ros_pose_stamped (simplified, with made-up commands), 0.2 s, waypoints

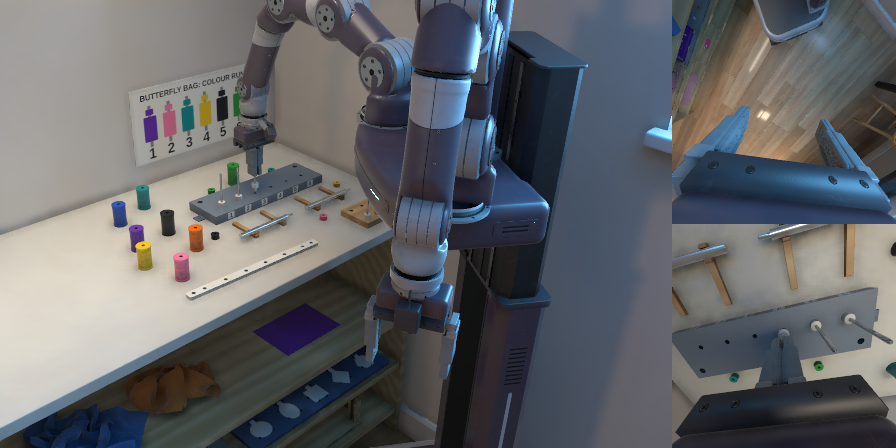R 294 -569 891, 0 0 -100, 85 53 0, 4. L 182 402 1038, 0 -1 -100, -87 50 0, 94. Base. Camera 471 1184 1704, -19 -85 -48, -98 20 4
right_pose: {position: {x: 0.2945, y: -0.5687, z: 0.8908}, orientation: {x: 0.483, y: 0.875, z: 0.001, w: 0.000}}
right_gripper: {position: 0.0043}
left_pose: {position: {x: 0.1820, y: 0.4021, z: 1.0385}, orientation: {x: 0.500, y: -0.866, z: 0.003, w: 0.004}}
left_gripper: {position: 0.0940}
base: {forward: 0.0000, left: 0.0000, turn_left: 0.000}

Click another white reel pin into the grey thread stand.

right_pose: {position: {x: 0.2951, y: -0.5693, z: 0.8788}, orientation: {x: 0.483, y: 0.875, z: 0.000, w: 0.001}}
right_gripper: {position: 0.0002}
left_pose: {position: {x: 0.1820, y: 0.4019, z: 1.0386}, orientation: {x: 0.500, y: -0.866, z: 0.003, w: 0.004}}
